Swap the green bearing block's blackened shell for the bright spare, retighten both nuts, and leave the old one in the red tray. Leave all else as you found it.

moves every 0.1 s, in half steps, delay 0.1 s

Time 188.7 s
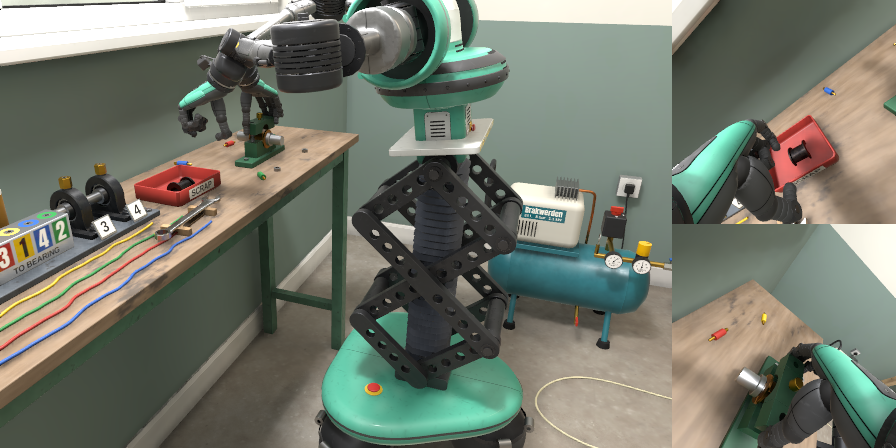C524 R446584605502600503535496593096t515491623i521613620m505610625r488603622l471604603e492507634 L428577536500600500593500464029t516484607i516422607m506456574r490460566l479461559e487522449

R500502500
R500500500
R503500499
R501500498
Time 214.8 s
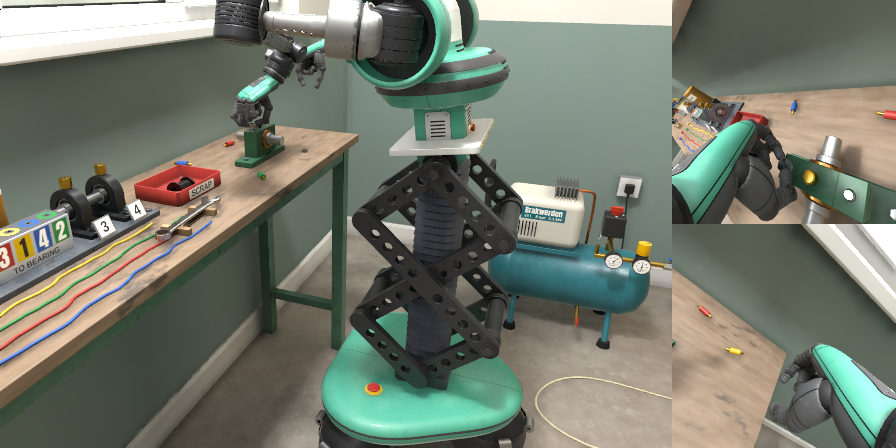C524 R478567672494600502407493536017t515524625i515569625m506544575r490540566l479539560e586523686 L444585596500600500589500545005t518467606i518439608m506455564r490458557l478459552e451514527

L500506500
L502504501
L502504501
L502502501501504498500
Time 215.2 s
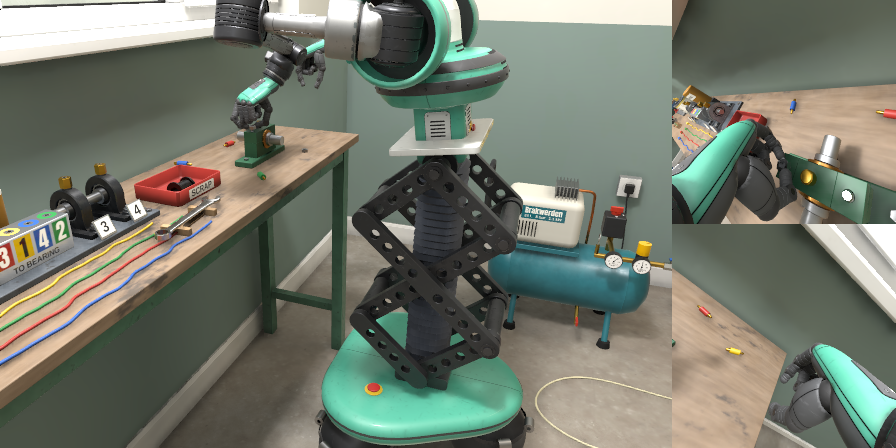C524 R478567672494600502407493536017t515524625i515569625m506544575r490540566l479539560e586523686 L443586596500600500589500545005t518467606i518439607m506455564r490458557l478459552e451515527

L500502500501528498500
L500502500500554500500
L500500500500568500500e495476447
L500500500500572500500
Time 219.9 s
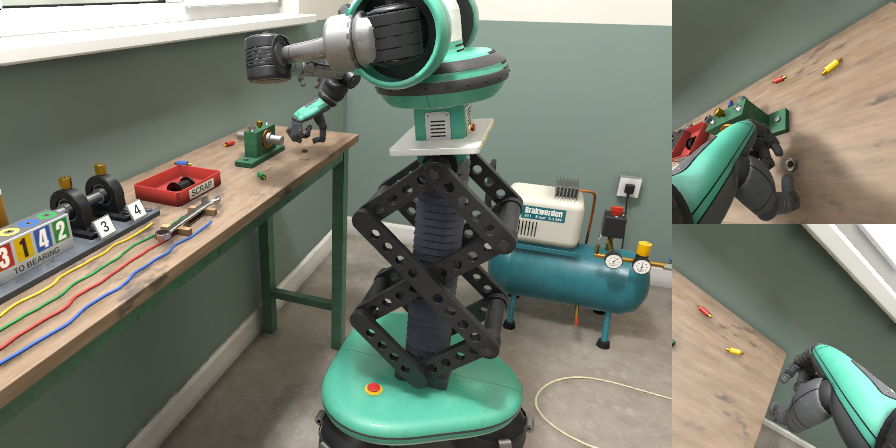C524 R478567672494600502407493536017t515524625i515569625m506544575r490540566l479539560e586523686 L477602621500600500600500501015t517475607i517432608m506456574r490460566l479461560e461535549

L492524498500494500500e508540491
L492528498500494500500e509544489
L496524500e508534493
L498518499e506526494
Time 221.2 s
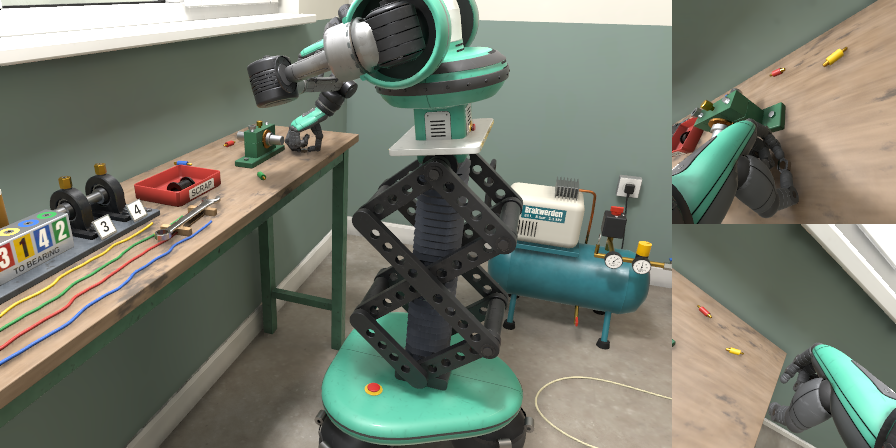C524 R478567672494600502407493536017t515524625i515569625m506544575r490540566l479539560e586523686 L476608621500600500600500505007t517469607i518438608m506456574r490460566l479461560e464546546

Lt500501500i500501500
L501498498t500499499i500502499m500500499r500500499l500500499
L501492498t500497498i500503498m500500497r500500497l500500497e503512495
L497476498500494500500l501500497e506518494
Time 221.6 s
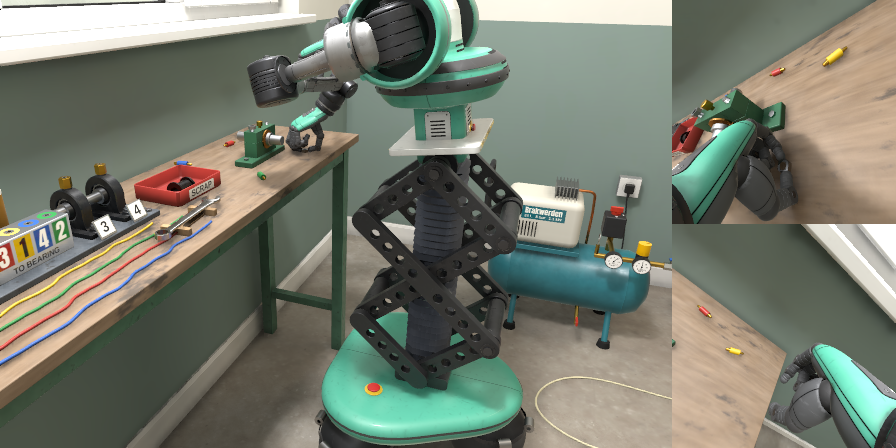C524 R478567672494600502407493536017t515524625i515569625m506544575r490540566l479539560e586523686 L476608621500600500600500505006t517469607i518440608m506456573r490460565l479461559e464546546

L492462498500488500500t501496499i501504499m500500497r500500497
L488444498500476500500m500500497r500500497l501499497
L483426497500466500500i501505498m500500497e494462519
L481418496500462500500m500500497r500500497l500500498e484416528
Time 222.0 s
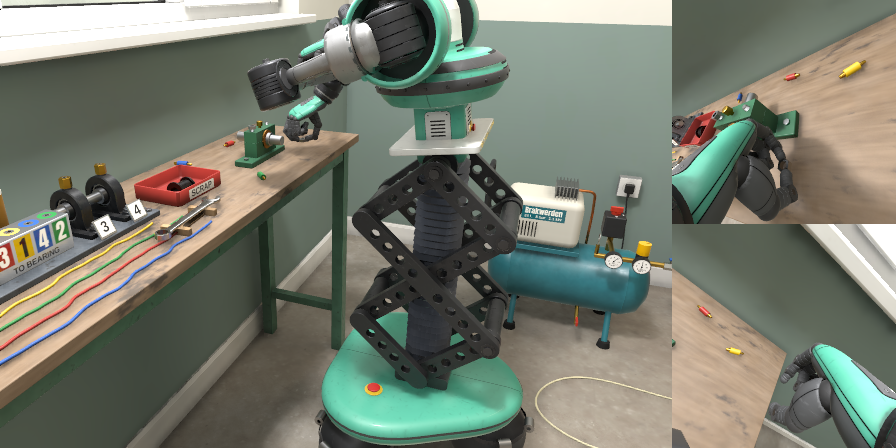C524 R478567672494600502407493536017t515524625i515569625m506544575r490540566l479539560e586523686 L473597620500600500598500521005t518468607i519440608m506456569r490460561l479460555e464545548

L481418494500462500500t500497498m500500497r500499498l500499498e483390527
L470430492500468500500e485406515
L457448490498474499500m500499498r500499499e488436500
L440472485498486499500e485462482
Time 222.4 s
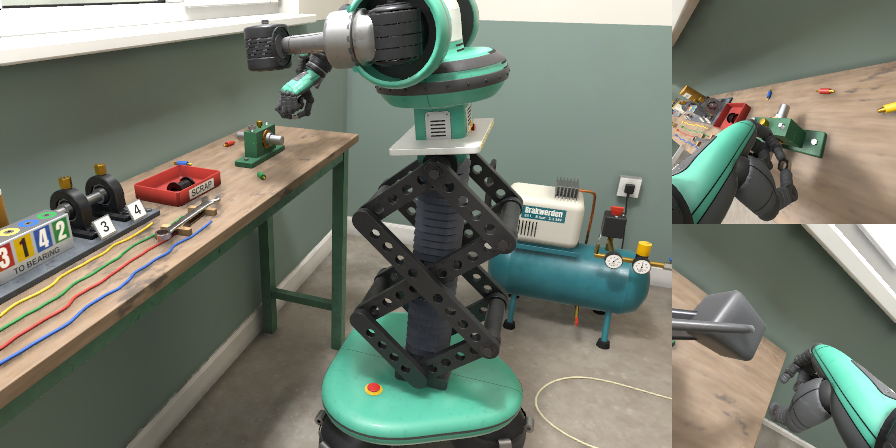C524 R478567672494600502407493536017t515524625i515569625m506544575r490540566l479539560e586523686 L468583619500600501591500542005t518468607i518440608m507456566r490459559l479459553e461529551

L427490482r500499499l500499499e482466471
L429506483e483462472
L442510486500500500500e488460480
L465514492e494476490
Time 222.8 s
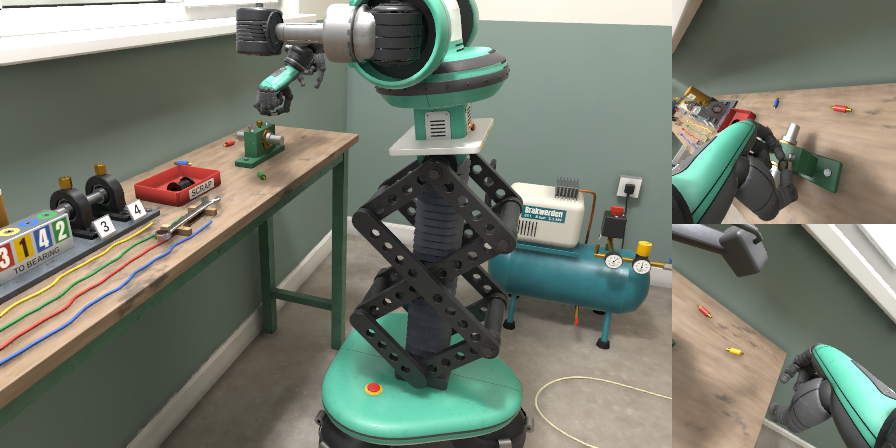C524 R477567672494600502407493536017t515524625i515569625m506544575r490540566l479539560e586523686 L454582616500600500589500545005t518468606i518440608m506455565r490458558l478458552e458521546

L486514497
hold
hold
hold
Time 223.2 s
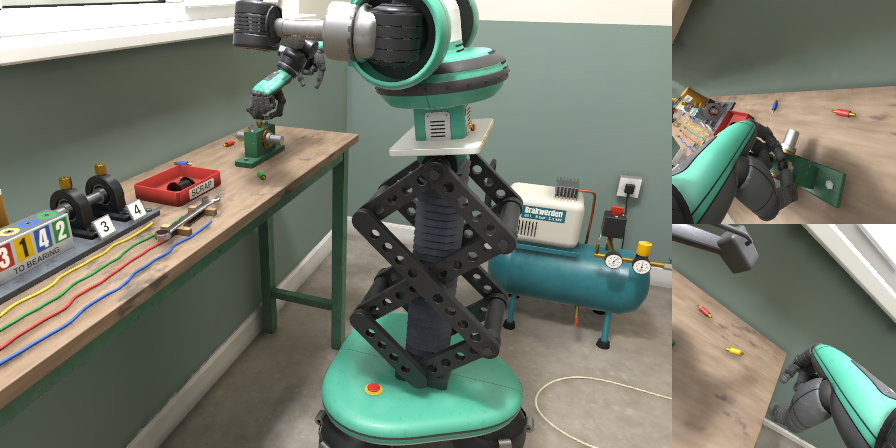C524 R478567672494600502407493536017t515524625i515569625m506544575r490540566l479539560e586523686 L451584615500600500589500545005t518468606i518440608m506455565r490458558l478458552e457519545

L497504501
L492506502500498500500
L495508502
L497508501
L500506500
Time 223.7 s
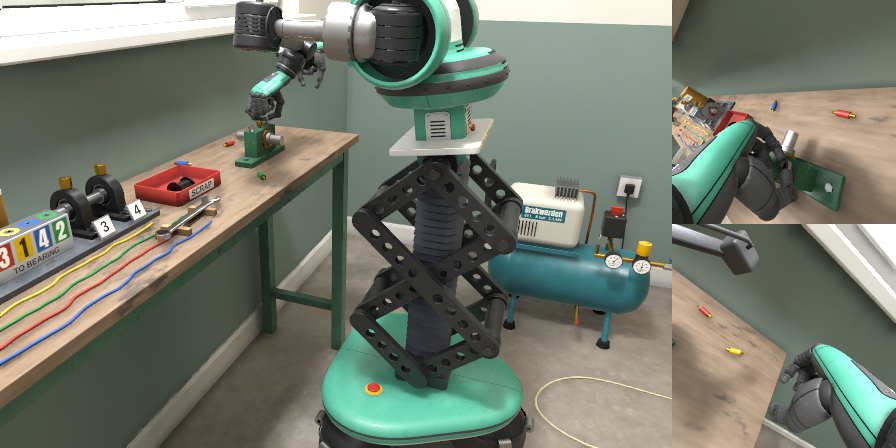C524 R478567672494600502407493536017t515524625i515569625m506544575r490540566l479539560e586523686 L449585615500600500589500546005t518468606i518440608m506455565r490458558l478458552e457519545

L500506500
hold
L500504500500506500500
L500502500500530500500
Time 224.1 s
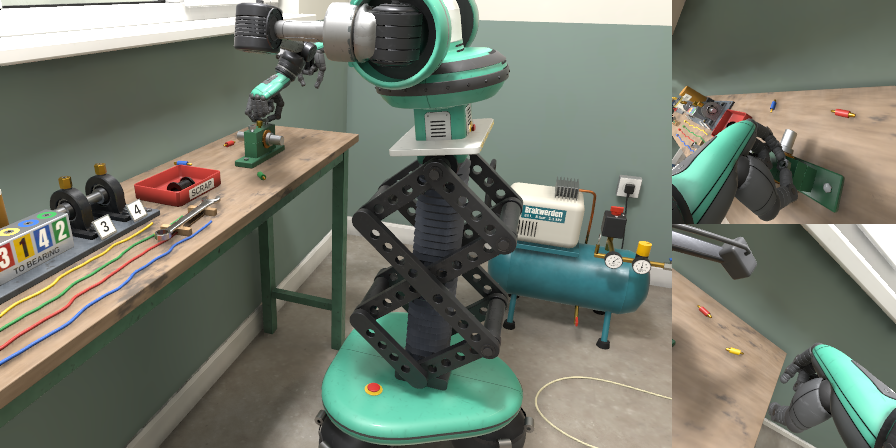C524 R478567672494600502407493536017t515524625i515569625m506544575r490540566l479539560e586523686 L449586615500600500589500546004t518467606i518440608m506455565r490458558l478458552e457520545

L500502500502556501500t499499500m500500499r499499499
L498502499502568501500e480474450
L498500499500572500500
L498500499500572500500
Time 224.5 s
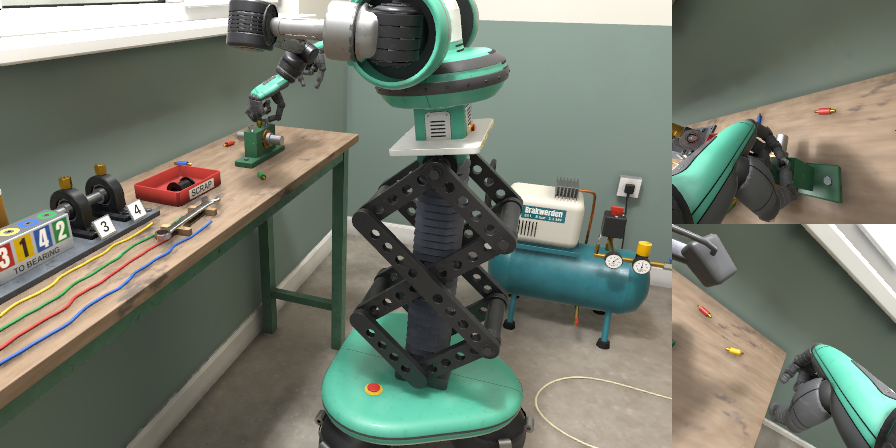C524 R478567672494600502407493536017t515524625i515569625m506544575r490540566l479539560e586523686 L449587616500600500599500515005t518467606i518440608m507455564r490458557l478458552e454517538

L498502499500572500500
L498502499500572500500e488488440
L497502498500568500500
L497502498502544501500
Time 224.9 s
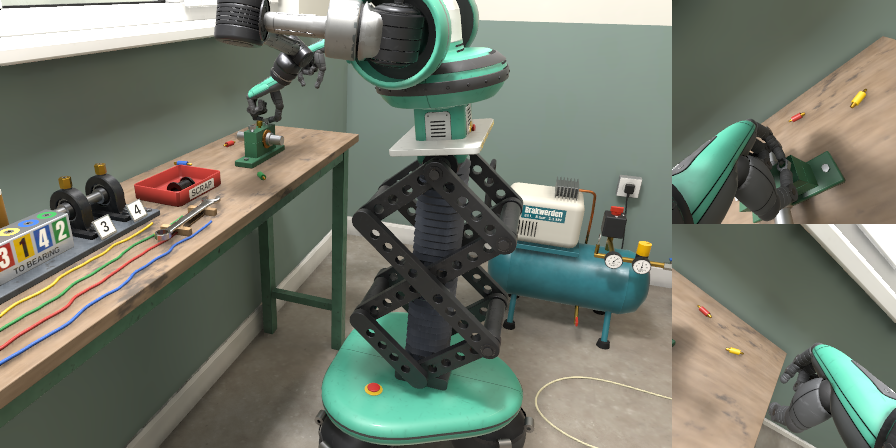C524 R478567672494600502407493536017t515524625i515569625m506544575r490540566l479539560e586523686 L449586616500600500593500463005t518468606i518440608m507455564r490458557l478458552e451514527

hold
L498502499
hold
hold
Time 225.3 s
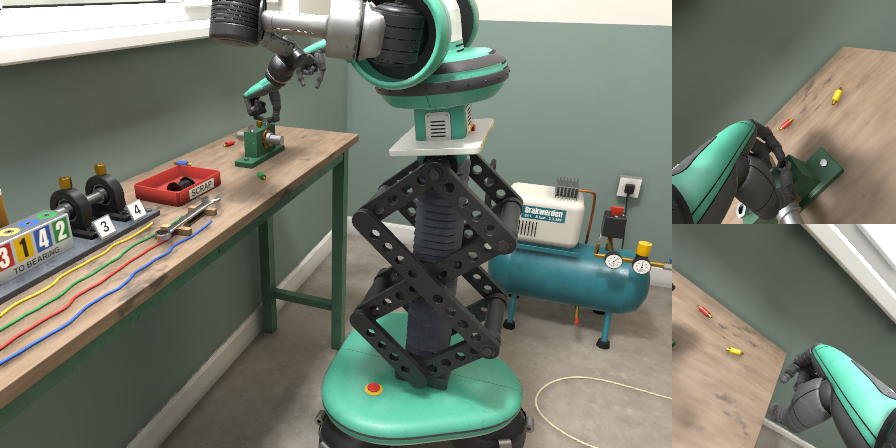C524 R478567672494600502407493536017t515524625i515569625m506544575r490540566l479539560e586523686 L449586616500600500584500446005t518468607i518440608m507455564r490458557l478458552e451513522

L498500499
L498496499
L498492499500494500500
L500490500500486500500e503488511
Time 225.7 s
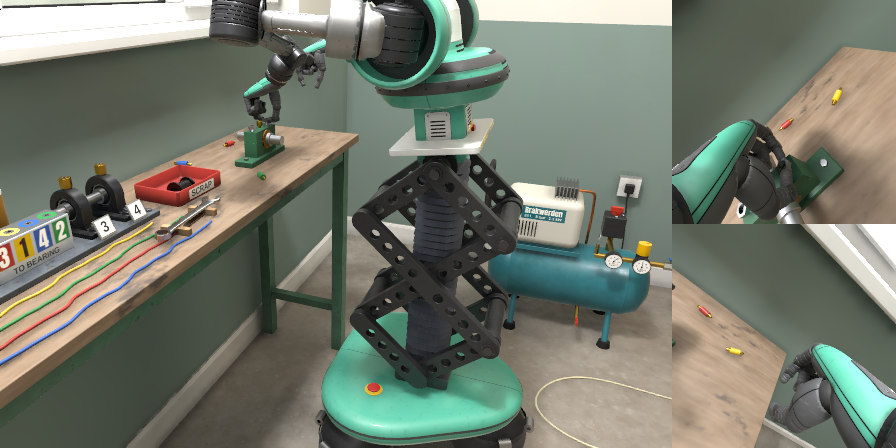C524 R478567672494600502407493536017t515524625i515569625m506544575r490540566l479539560e586523686 L449586616500600500584500446005t518468607i518440608m507455564r490458557l478458552e451513521

L503492499500468500500
L504494497500452500500
L504498497498442499500
L501500498498438499500
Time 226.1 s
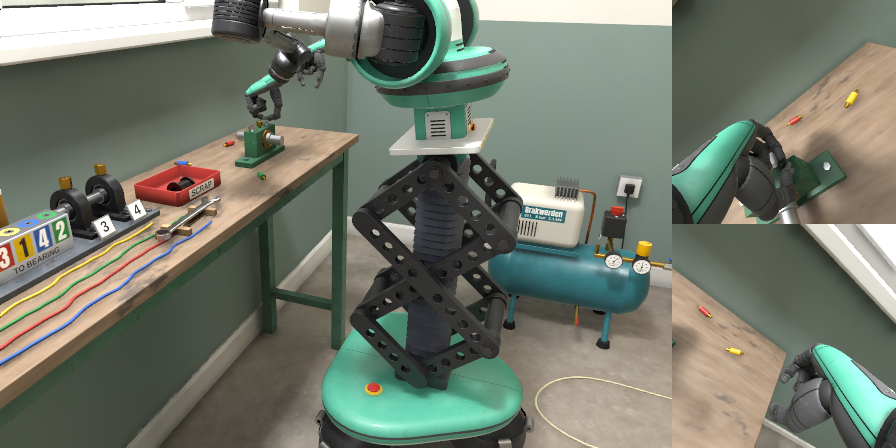C524 R478567672494600502407493536017t515524625i515569625m506544575r490540566l479539560e586522686 L449585615500600501594500465005t518468607i518440608m507455564r490458557l478458552e451513526

L504500497500438500500e514510553
L504498497500438500500
L504498497498438499500
L504500497498440499500
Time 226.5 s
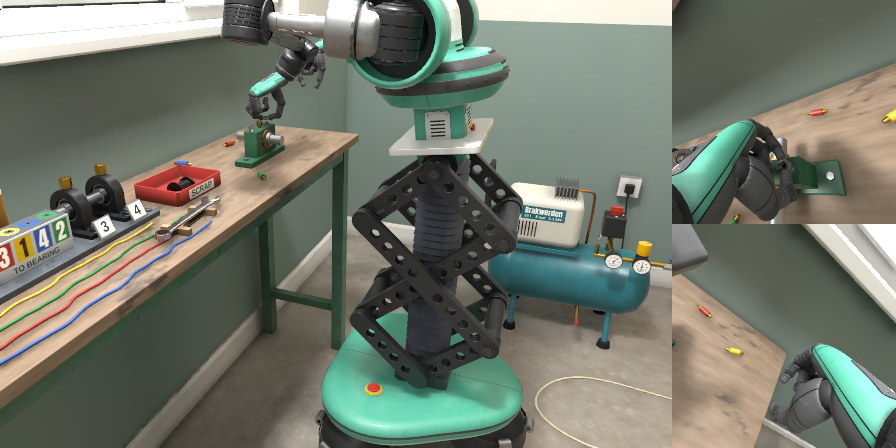C524 R478567672494600502407493536017t515524625i515569625m506544575r490540566l479539560e586523686 L450584615500600501599500510005t518468607i518440608m507455564r490458557l478458552e454515536

L503500499499454502500
L501500498499470502500e510504524
L501500498500484500500
L500500500
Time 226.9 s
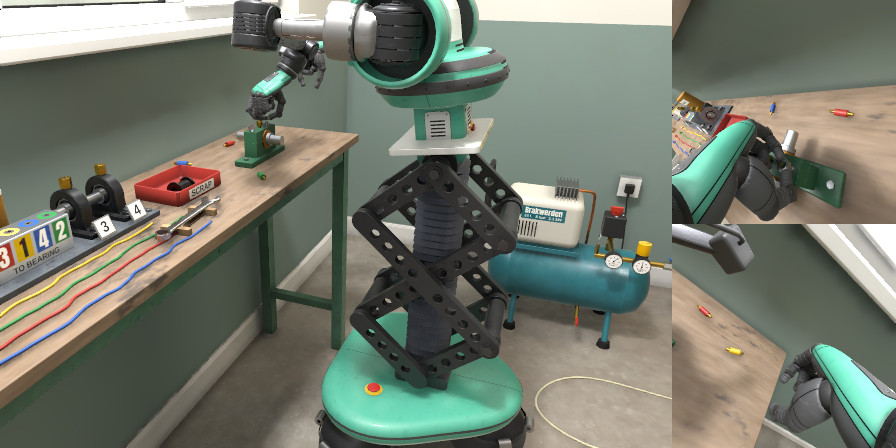C524 R478567672494600502407493536017t515524625i515569625m506544575r490540566l479539560e586523686 L450585615500600500590500544005t518468607i518440608m507455564r490458557l478458552e457518544

hold
hold
L503502499
L504504497
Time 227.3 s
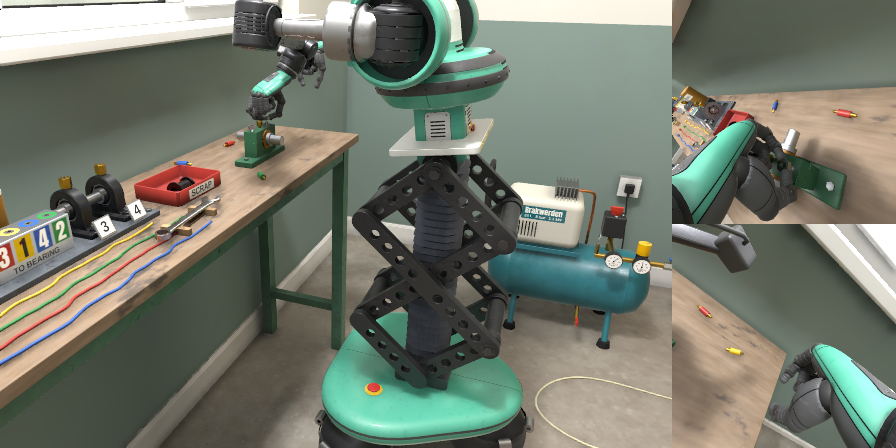C524 R478567672494600502407493536017t515524625i515569625m506544575r490540566l479539560e586523686 L450585615500600500589500546005t518468607i518440608m507455564r490458557l478458552e457518544

L503506499
L500506500
L500506500
L501506498
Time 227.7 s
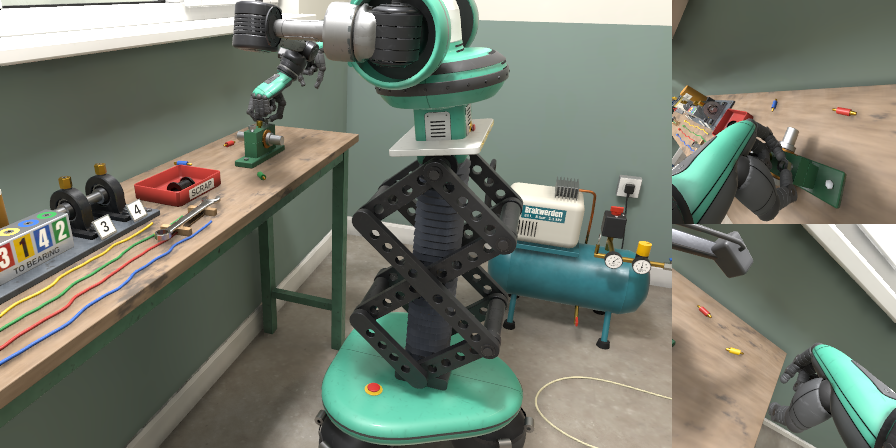C524 R478567672494600502407493536017t515524625i515569625m506544575r490540566l479539560e586523686 L451586615500600500589500546005t518468607i518440608m507455564r490458557l478458552e457519544

hold
L500502500500506500500
L500502500500530500500
L500502500500556500500
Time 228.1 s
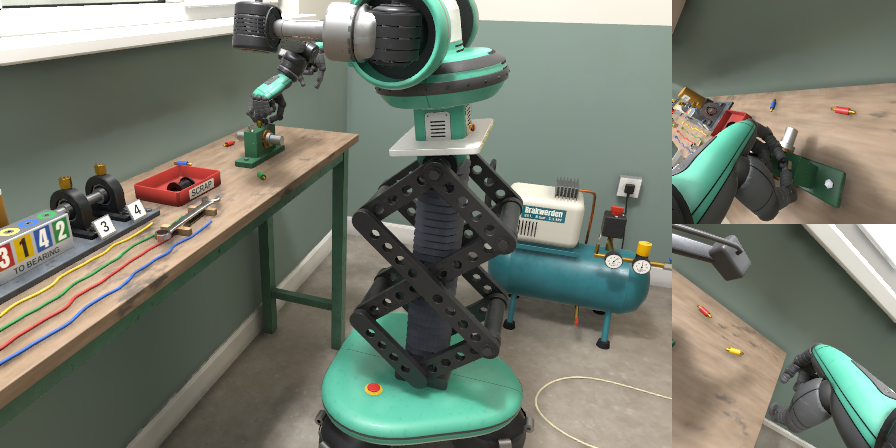C524 R478567672494600502407493536017t515524625i515569625m506544575r490540566l479539560e586523686 L451587615500600500591500542005t518468607i518440608m507455564r490458557l478458552e457519544

L498502499500568500500e482476451
L498502499500570500500
L500500500500572500500
L499500502500572500500e485486441
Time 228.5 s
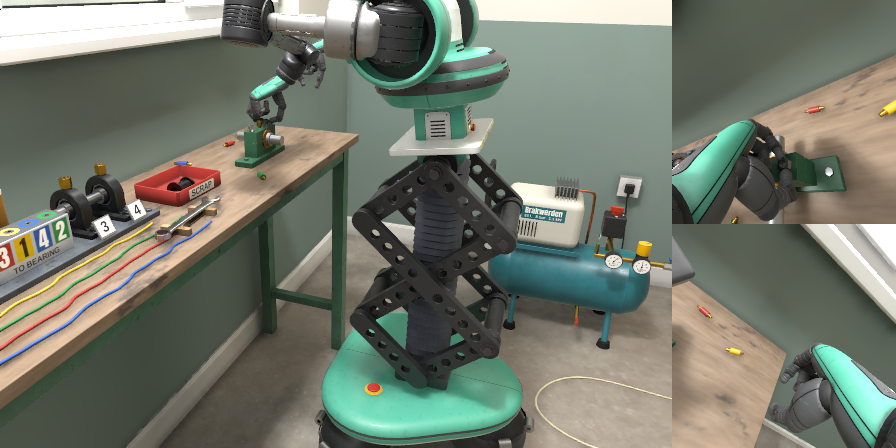C524 R478567672494600502407493536017t515524625i515569625m506544575r490540566l479539560e586523686 L450587614500600500600500494005t518468607i518440607m507455564r490458557l478458552e453515535

L499502502500572500500
L499500502500566500500e492488445
L500500500502542501500
hold
